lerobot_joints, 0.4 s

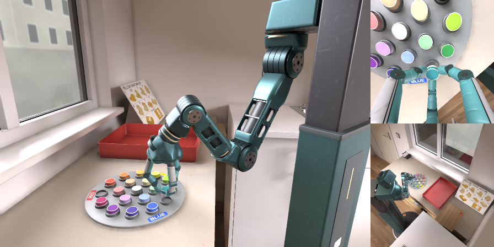R joints -89 27 113 -25 -105 -155, 128 437 874, 0 0 -100, -63 -77 0, 25, tips 0 -21 152, 19 11 152, -17 10 152. Torso joints 584. Base. Camera -394 735 1239, 79 -55 -27, -58 -82 -1
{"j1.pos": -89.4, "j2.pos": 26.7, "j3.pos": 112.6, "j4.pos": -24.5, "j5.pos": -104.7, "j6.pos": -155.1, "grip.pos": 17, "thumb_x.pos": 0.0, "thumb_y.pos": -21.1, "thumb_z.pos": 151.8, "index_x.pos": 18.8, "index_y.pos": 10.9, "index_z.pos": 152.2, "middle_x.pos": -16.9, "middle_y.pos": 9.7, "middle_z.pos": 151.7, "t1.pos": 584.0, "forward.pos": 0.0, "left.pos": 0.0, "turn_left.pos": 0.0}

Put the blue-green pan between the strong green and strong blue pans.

{"j1.pos": -89.4, "j2.pos": 26.2, "j3.pos": 112.4, "j4.pos": -24.4, "j5.pos": -104.0, "j6.pos": -154.6, "grip.pos": 6, "thumb_x.pos": 0.0, "thumb_y.pos": -13.4, "thumb_z.pos": 148.5, "index_x.pos": 6.8, "index_y.pos": 6.9, "index_z.pos": 147.2, "middle_x.pos": -7.9, "middle_y.pos": 5.7, "middle_z.pos": 147.7, "t1.pos": 584.0, "forward.pos": 0.0, "left.pos": 0.0, "turn_left.pos": 0.0}
